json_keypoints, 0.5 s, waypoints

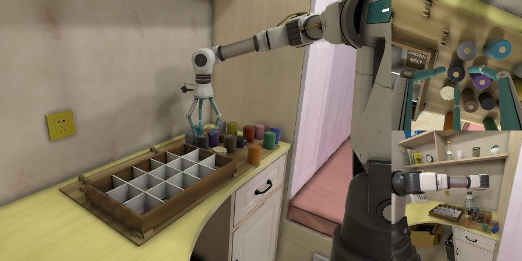R 475 -551 96, 0 -1 -100, -58 -81 1, 61, tips 0 -37 200, 32 18 200, -32 18 199. Base. Camera 199 515 494, 26 -91 -34, -96 -28 0
{"arm": {"points": [475.0, -549.7, 215.9, 498.6, -517.8, 95.7, 451.5, -583.4, 96.2], "thumb": [0.0, -37.0, 199.5], "index": [31.6, 18.1, 199.6], "middle": [-32.0, 18.4, 199.3]}, "base": [0.0, 0.0, 0.000]}

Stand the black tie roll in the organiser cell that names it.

{"arm": {"points": [475.6, -549.6, 189.9, 499.9, -516.4, 70.2, 452.9, -581.7, 69.6], "thumb": [0.0, -36.2, 199.0], "index": [31.3, 17.6, 199.1], "middle": [-32.1, 18.3, 199.4]}, "base": [-0.2, -0.1, 0.000]}
